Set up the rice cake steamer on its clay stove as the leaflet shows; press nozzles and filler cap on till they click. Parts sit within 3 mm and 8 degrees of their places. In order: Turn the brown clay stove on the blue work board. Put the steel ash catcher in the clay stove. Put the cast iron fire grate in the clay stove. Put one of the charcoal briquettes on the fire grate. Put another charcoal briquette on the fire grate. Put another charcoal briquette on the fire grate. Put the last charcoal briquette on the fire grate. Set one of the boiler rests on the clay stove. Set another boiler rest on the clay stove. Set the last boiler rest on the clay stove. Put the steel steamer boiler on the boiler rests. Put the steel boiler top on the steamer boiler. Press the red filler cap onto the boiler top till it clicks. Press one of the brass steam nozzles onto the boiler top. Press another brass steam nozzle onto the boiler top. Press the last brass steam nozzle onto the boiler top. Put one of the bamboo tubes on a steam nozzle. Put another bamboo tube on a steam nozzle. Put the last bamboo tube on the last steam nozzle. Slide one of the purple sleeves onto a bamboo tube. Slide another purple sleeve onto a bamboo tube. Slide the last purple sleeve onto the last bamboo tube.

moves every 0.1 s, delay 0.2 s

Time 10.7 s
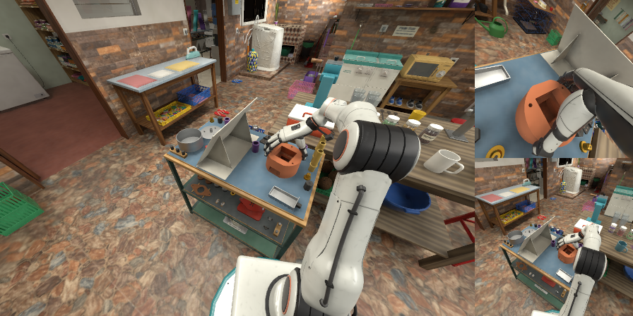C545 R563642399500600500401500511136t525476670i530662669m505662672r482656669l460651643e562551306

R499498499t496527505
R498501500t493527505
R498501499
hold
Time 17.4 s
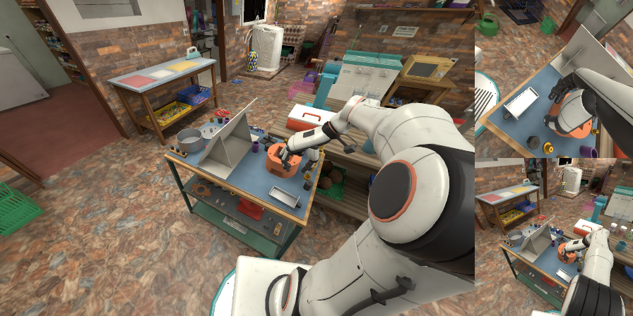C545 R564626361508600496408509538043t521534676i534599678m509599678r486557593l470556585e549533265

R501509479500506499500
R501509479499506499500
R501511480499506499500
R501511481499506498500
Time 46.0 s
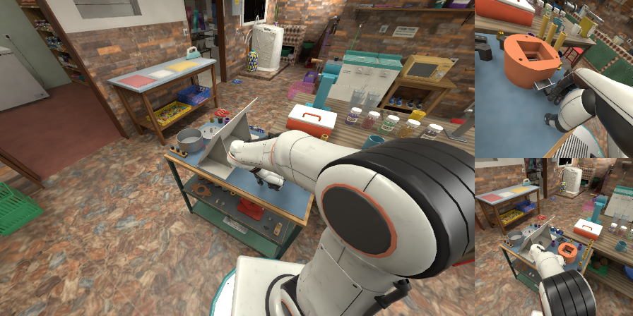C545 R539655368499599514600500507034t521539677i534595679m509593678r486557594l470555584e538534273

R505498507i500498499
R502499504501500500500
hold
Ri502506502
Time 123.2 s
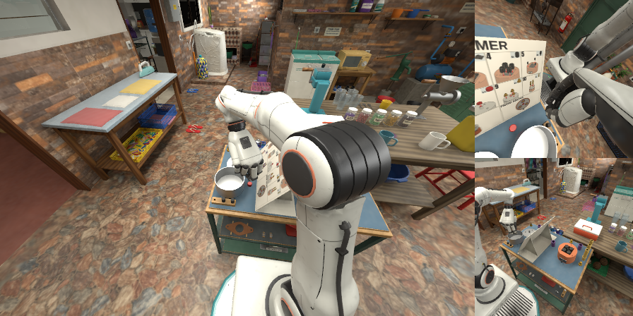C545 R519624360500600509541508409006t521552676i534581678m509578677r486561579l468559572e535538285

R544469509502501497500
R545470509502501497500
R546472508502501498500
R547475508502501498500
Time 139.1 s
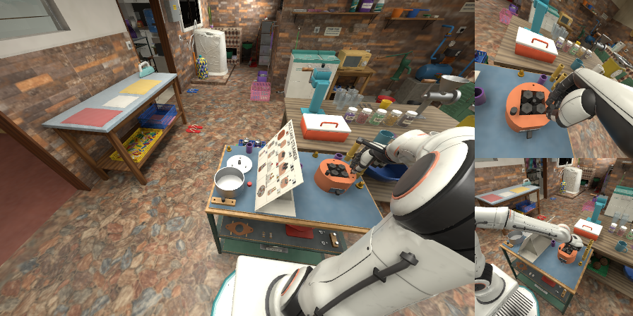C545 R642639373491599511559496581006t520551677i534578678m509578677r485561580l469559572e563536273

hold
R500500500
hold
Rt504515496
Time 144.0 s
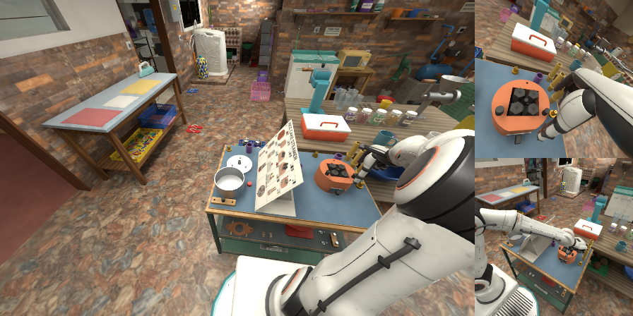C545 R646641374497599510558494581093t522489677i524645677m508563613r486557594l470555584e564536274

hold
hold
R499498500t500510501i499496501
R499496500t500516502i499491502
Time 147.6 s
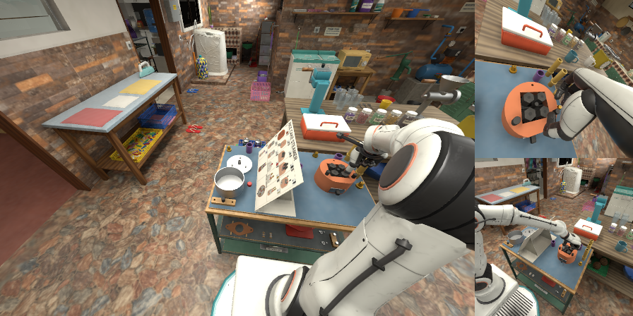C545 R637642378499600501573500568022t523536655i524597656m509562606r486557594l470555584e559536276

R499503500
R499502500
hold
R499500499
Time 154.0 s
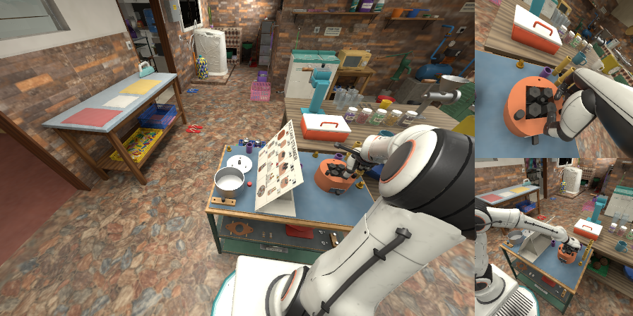C545 R637651379500600500565500576019t524538654i524595657m509562596r486557585l469557578e562537279

R499489499m500500506r499500503l501500502
R500480500r499500503l501500502
R500476500r500500503l500500502
R500478499m500500501r500500503l500500502
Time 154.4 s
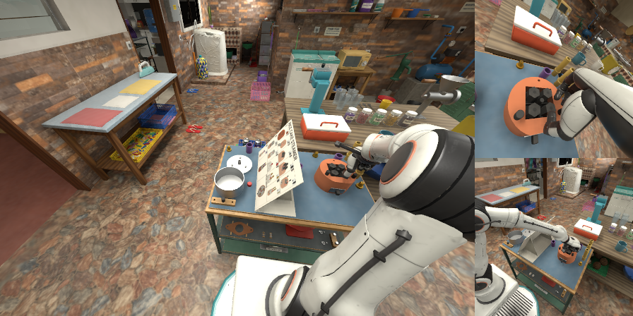C545 R637646379500600501566500576019t524538654i524595657m509562605r486557591l469556583e561537277

R500487499r500500503
R500495500l501499501
hold
hold
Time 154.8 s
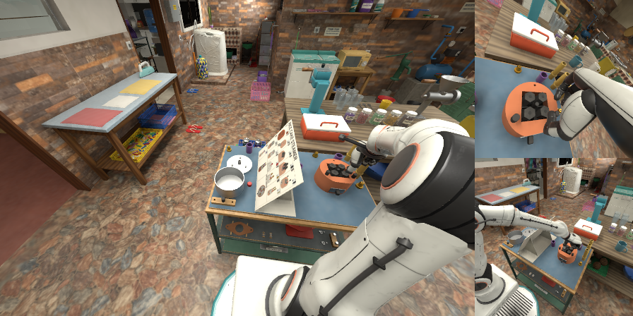C545 R637641379500600500565500576019t524538654i524595657m509562605r486557594l469556584e560536276

hold
Rt500497505i500504506m499500506
Rt500483517i499521518m498502527
Rt501463522i501539520m497531558
Rt501456514i508540512m499576562
Rt498467503i506525502m501572538
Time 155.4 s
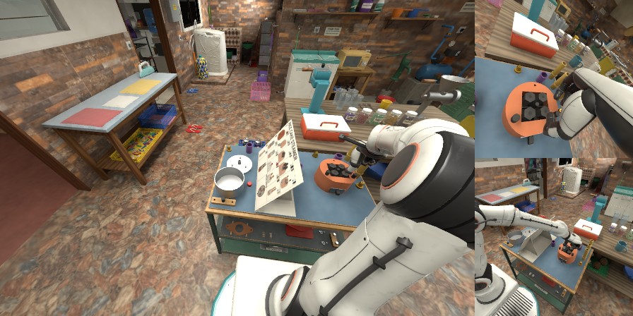C545 R637641379500600500565500576039t524527668i523612672m507562626r486557594l470555585e560536276

Rt497484498i508511498m503549510
Rt497494498i504505498m502521499
Ri503503499m501510499
hold
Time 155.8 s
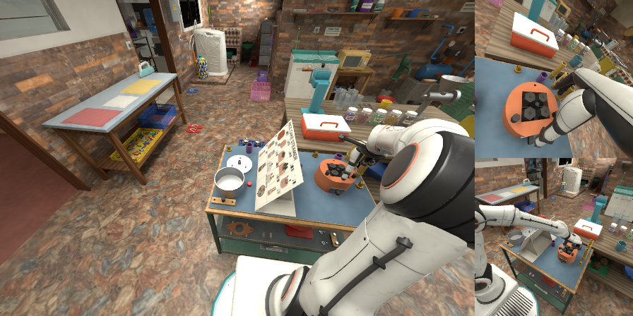C545 R637641379500600500565500576136t522486676i532646678m509642679r486557594l470555585e560536276

hold
hold
R492492498500502500500t500509501i500493501m500496500
R482484496499504500500t500515502i500488501m500490500
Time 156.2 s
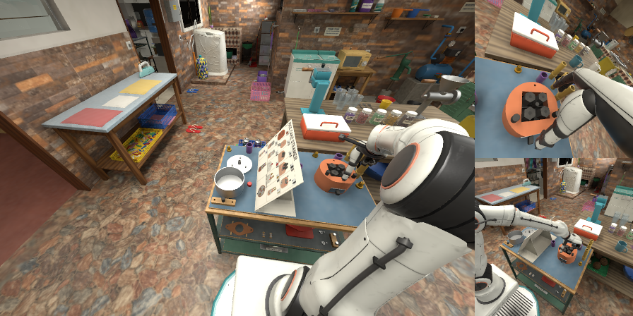C545 R637641379500600500565500576136t521484675i534648677m509649678r486557594l470555585e560536276

R472475495499506500500t500516501i500486500m500487500
R467471494499507501500t500513500i500488500m500487500
R462468493499508501500t500511500i500488500m500487500
R461467492499509501500t500513500i500487500m500488500
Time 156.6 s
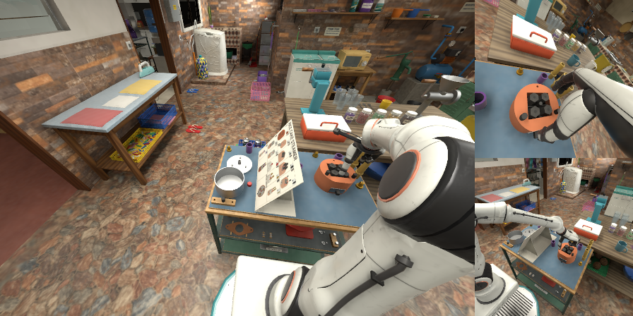C545 R626632377499600500572500570109t521503677i533632678m509634678r486557594l470555585e553534269

R460468492499509501500t500513500i500488500m500488500
R460469492499509501500t500511500i500488500m500488500
R459471492499509501500t500509500i500488500m500488500
R457472492499509501500t500509500i500488500m500488500
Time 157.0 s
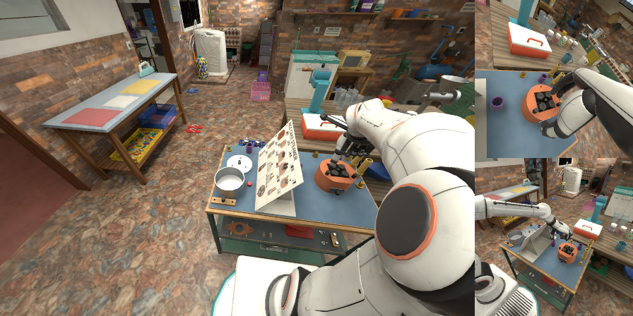C545 R609618374499600501581500559077t521519677i533615678m509618678r486557594l470555585e545532257

R455475492499510501500t500509500i500488500m500488500
R455477492499510500500t500509500i500489500m500488500
R453479491499510500500t500509500i500495500m500490500
R453482491500511500500t500503500i500497500m500495500
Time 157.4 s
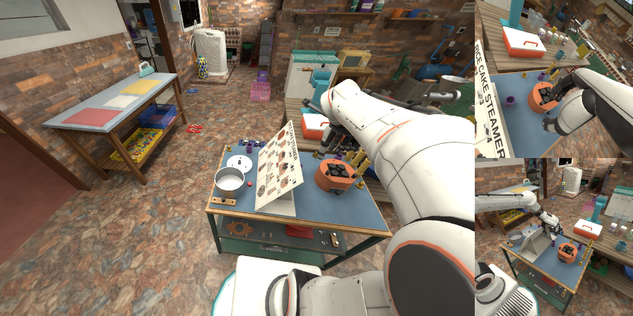C545 R590607370500600502589499546050t521530677i533599678m509602678r486557594l470555585e543533248

R452487491500511499500t500503500m500498500
R451493491500511499500i500498500
R449499491500511499500t500507498i500496499m500496499r500500497l500500498
R450505491500512499500t500502500i500499500m500499500r500500499l501500500
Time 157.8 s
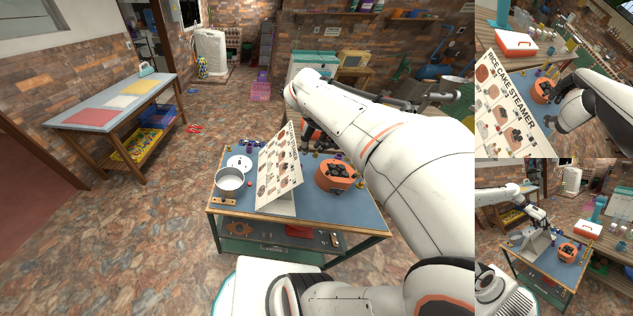C545 R567601366504600504596495527040t521535677i533596678m509597678r486557594l470555584e545533246

R451512491500512499500i500501500r500500501l500500501
R452518492500511499500
R454522492500510500500
R456525491500510501500
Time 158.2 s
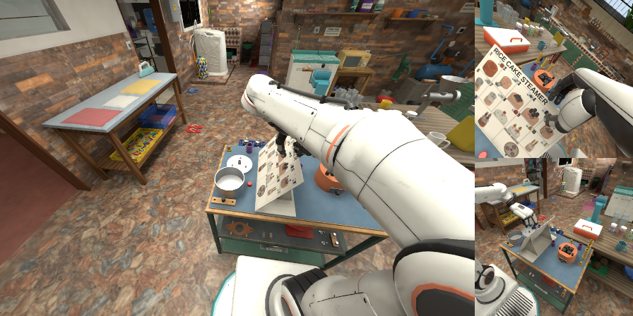C545 R548605363509599506599491512038t521537677i533596678m509596678r486557594l470555585e545532253

R458528491500510501500
R459530491501510501500
R459531491501510502500
R460531491501509502500
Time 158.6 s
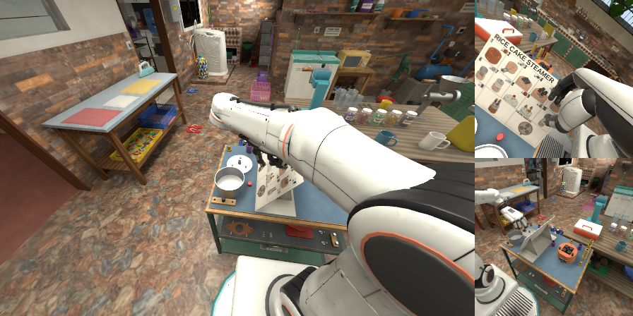C545 R530617359511599507599489496038t521537677i533596678m509596678r486557594l469555585e540533264

R461532492501509502500
R461533492501509502500
R462533492501509502500
R462533492502509503500
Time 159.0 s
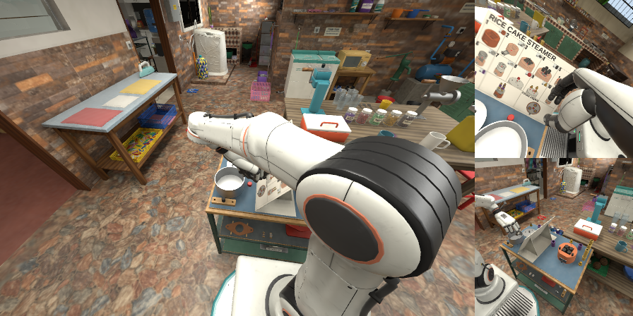C545 R510632355512599508597490480038t521537677i533596678m509596678r486557594l469555585e530535274

R462534493502510503500
R464534494502509503500
R465533494502508503500
R466531495502508503500
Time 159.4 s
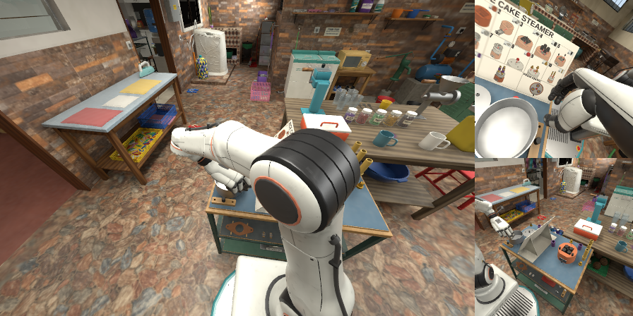C545 R494647353512599510594492466038t521537677i533596678m509596678r486557594l469555585e519541284

R472525496501507502500
R481518497500505502500
R491509498
hold
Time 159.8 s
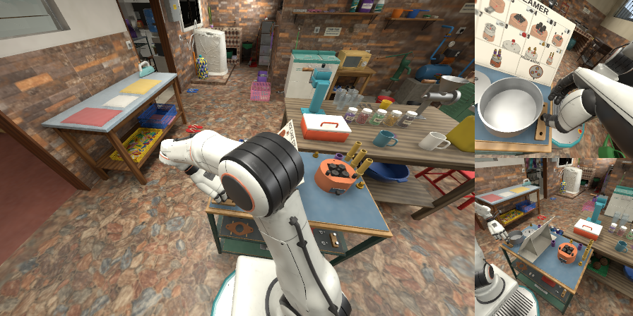C545 R484656352512599511590493457038t521537677i533596678m509596678r486557594l469555585e509547290

R500500499
hold
R501502499t500503500i500498500m500498500
R502511499501500501500t500506500i500496500m500496500
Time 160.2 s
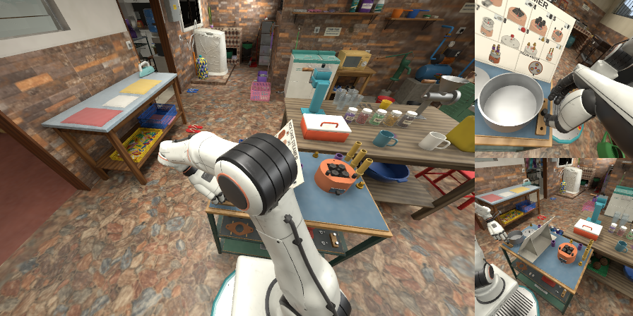C545 R483657352511599510590495457038t521537677i533596678m509596678r486557594l469555585e509548290

R502521499i500496500m500496500
R503525500500500501500t500505500i500496500m500496500
R503522500t500504500i500496500m500496500
R503513500t500504500i500496500m500495500
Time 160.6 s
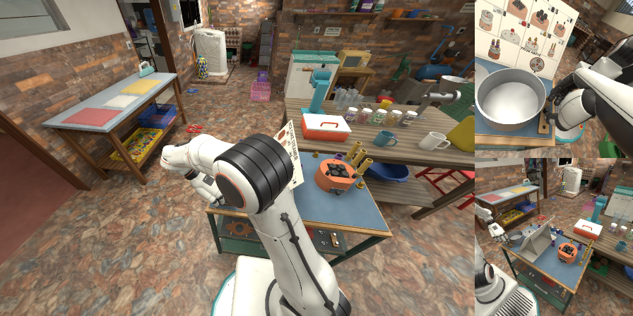C545 R483665352510599511590496457027t521543677i533591678m509591678r486557594l469555585e507549292

Rt500505500i500496500m500495500
Rt500505500i500496500m500495500
Rt500505500i500496500m500495500
Rt500505500i500495500m500495500
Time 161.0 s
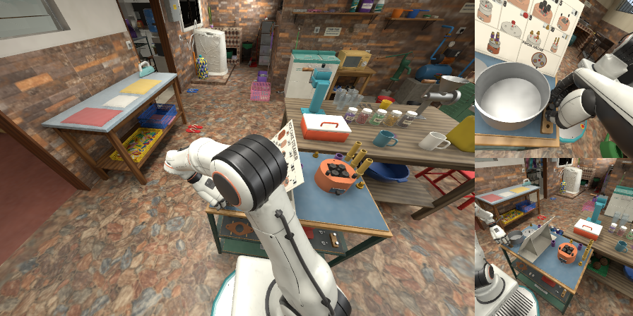C545 R484669352510599511590496457014t522549677i533585678m509584678r486557594l469555585e507550293

Rt500499500i500495500m500495500
Ri500501500m500495500
Rt500502499i500499500m501500500
Rt501510498i499497499m500500499r500500498l501500499
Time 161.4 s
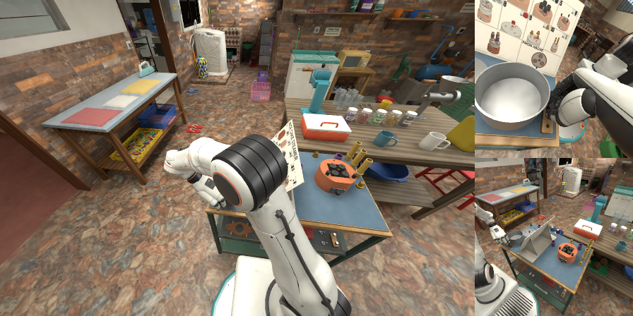C545 R484669352509599511590496457011t521549677i534583678m509579678r486557594l469555585e507550293

Rt501514496i499494498m500498498r500500496l501501496
Rt501511497m499496498r500500496
Rt501511497i499493498m499495498r500500496l501501496
Rt501510497r500500496l501501496
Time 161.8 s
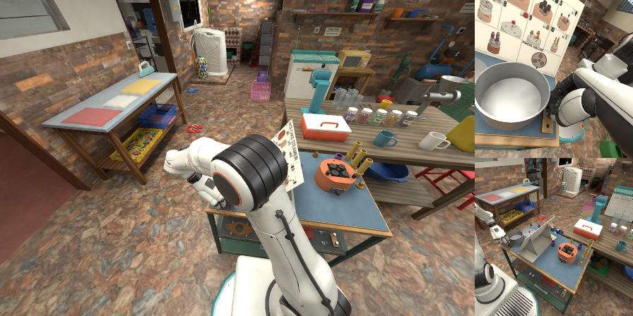C545 R484669352509599511590496457007t521553676i534583678m509579677r486557591l470556582e507550293

Rm500497499r500500496
Rr500501496l500501497
Rr500501496l500501497
hold
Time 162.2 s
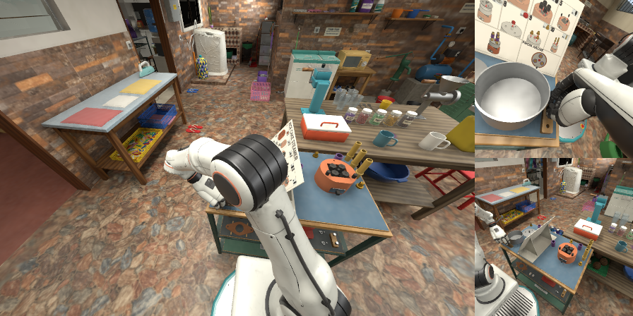C545 R484669352509599511590496457007t521553676i534583678m509578677r486557586l470557577e507550293

R502500500r499501496l500501497
hold
Rt502511497i498493498r499502498l500501498
Rt502513496i498492497m500497498r500502498
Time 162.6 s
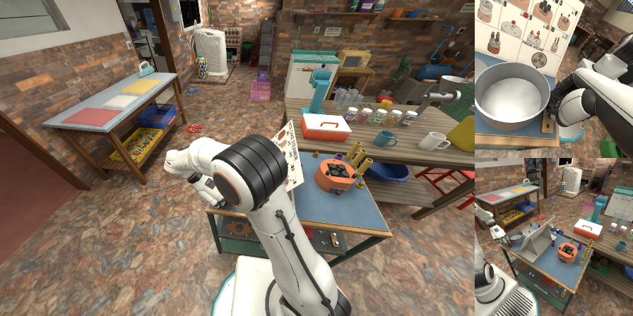C545 R484669352509599511590496457007t521552676i534583678m509578677r486559581l469559574e507550293

Rt502514496i498491497m500496498
R501493499t502515495r500502499
R500482499
R504469499
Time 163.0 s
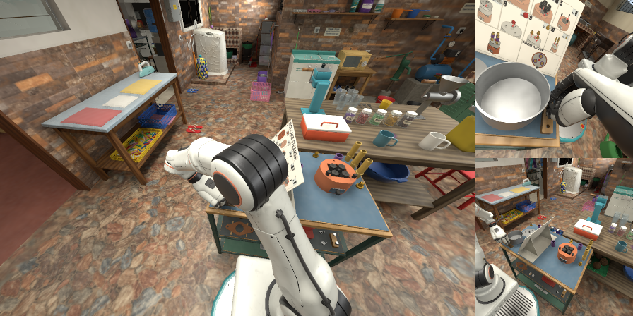C545 R484668352509599511590496457006t521553676i534582678m509578677r486561579l469559573e507550293

R511460501500499500500t502510497i499493497m500498499
R521458503499498499500t502511497i499492497m500497499
R532460507499497498500t502513496i498491497m500496498
R539463511499497498500t502514496i498490497m500495498
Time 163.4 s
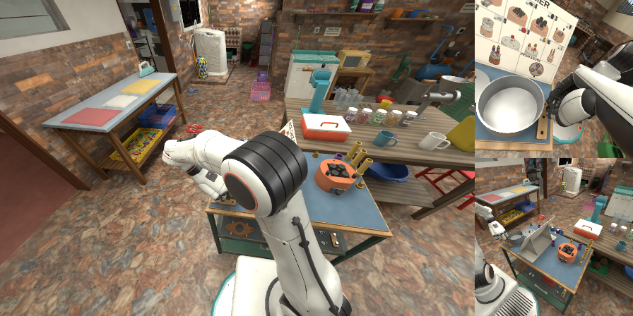C545 R489652352509599511591496459006t521553676i534583678m509578677r486561579l469559573e514544288

R541464512499497498500
R541464513499497498500
R541464514499497498500
R542465514499497498500
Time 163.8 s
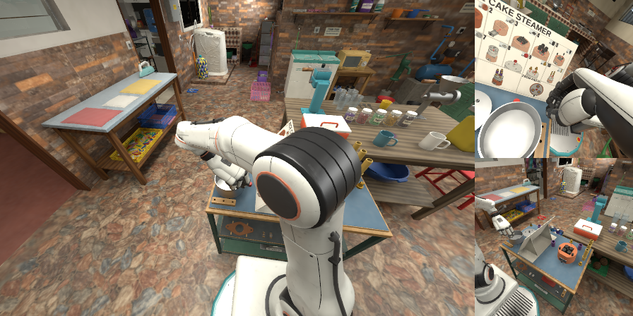C545 R505636358509599510593495464006t521553676i534582678m509578677r486561579l469559573e525538281

R542465514499497497500
R542465514499497497500
R541467514500497498500
R543467514500497498500
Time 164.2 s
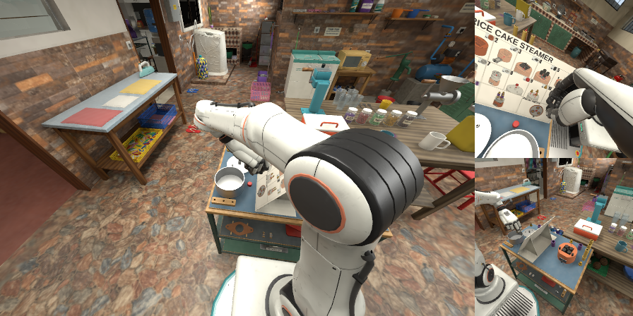C545 R523621364510599508595493468006t521553677i534582678m509578677r486561579l469559573e533536276

R544467514500497498500
R545470514499497498500
R546473514499497498500
R549477515500496497500
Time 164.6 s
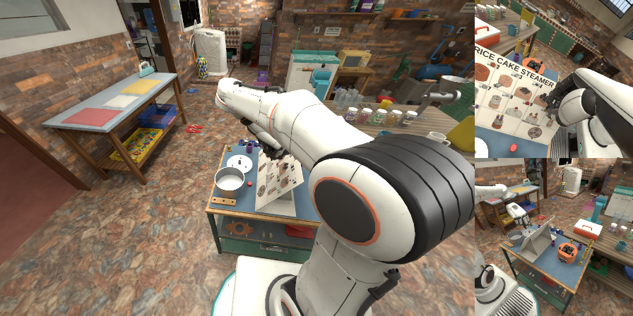C545 R541607370510599508596493473006t521553677i534582678m509578677r486561579l469559573e538534273

R550482515501496497500
R551489515501495498500
R553496516501495498500
R552505516501495499500
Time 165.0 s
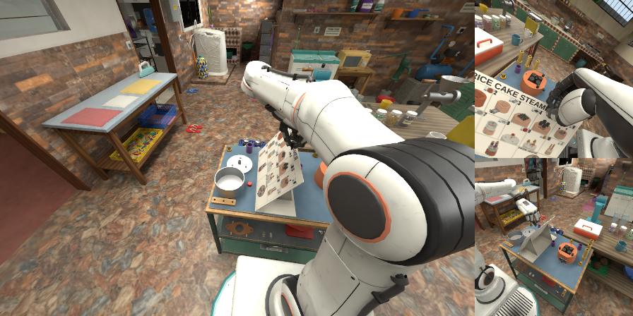C545 R563600377511599508597491480006t521553677i534582678m509578677r486561579l469559573e541534272

R550514515501494499500
R549521514502494499500
R546525514503495499500
R545528513502495499500
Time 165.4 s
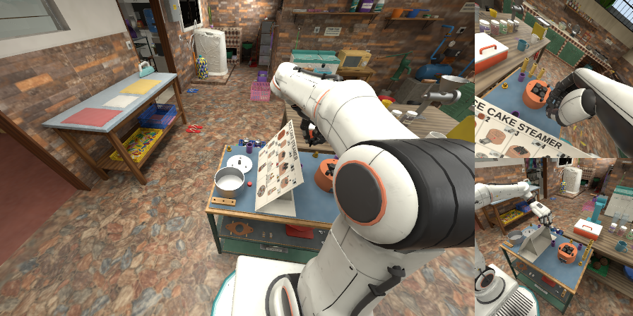C545 R585605384510599509599491488006t521553677i534582678m509578677r486561579l469559573e544534274

R545530513502495500500
R544531513502495500500
R543532513502495500500
R541533513502495500500
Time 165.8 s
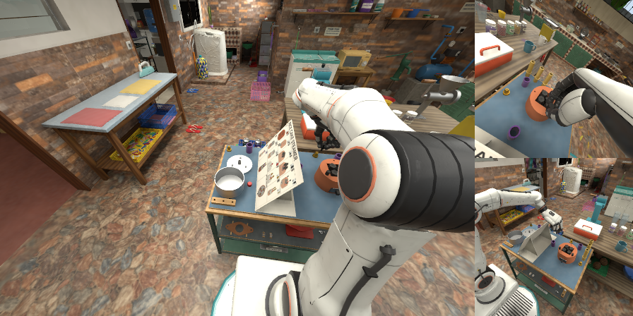C545 R604618390508599511600492495006t521553677i534582678m509578677r486561579l469559573e548536280

R541533514503495500500
R541533514503495501500
R540533513502495501500
R534528511502496500500t503514495i497490496
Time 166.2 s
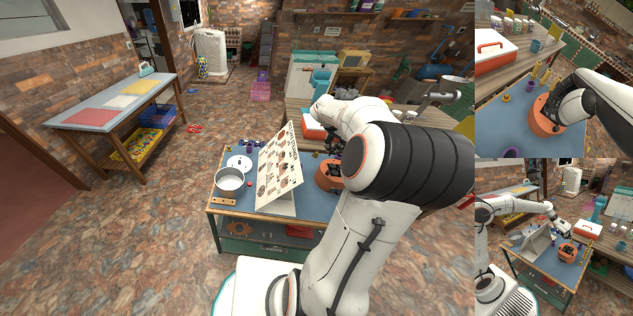C545 R624634397504599513600495504006t521553677i534582678m509578677r486561579l469559573e555540289

R526522509502497500500
R517513505
R507505502
hold
